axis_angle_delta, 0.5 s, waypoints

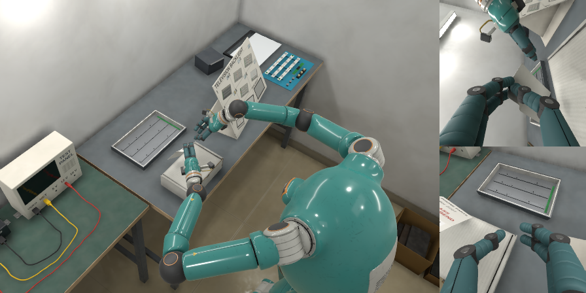R 653 -12 134, 51 38 -77, 59 -81 0, 23, tips 0 -21 145, 12 20 146, -12 20 146. L 586 108 196, 81 -58 -11, -15 -3 -99, 0, tips 0 5 144, 12 -5 146, -12 -5 146. Base. Camera -120 807 1386, 40 -51 -76, -71 -70 9

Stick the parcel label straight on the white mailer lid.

right position: 0.0 0.0 0.0; gripper: 2.4; thumb: 0.0 0.0 0.0; index: 0.0 0.0 0.0; middle: 0.0 0.0 0.0
left position: -0.1 -0.2 -1.3; rotation: -0.87 0.36 0.32 26.0; thumb: 0.0 -0.2 -0.1; index: 0.0 0.1 0.0; middle: 0.0 0.1 0.0
base: 0.0 0.0 0.0
